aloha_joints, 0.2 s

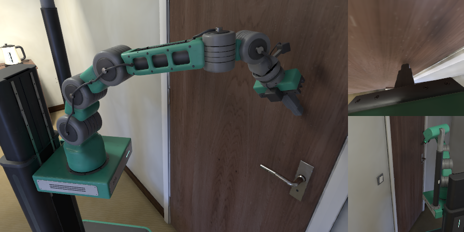R joints 14 21 20 43 -36 50 -32, 767 -31 1245, 67 22 -71, 65 -63 42, 0. Torso joints 532. Camera 487 -666 1550, -11 87 -48, 99 13 0
[0.250, 0.371, 0.345, 0.757, -0.627, 0.871, -0.554, 0.00, 0.532]

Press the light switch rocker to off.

[0.229, 0.202, 0.399, 0.898, -0.633, 0.909, -0.507, 0.00, 0.532]
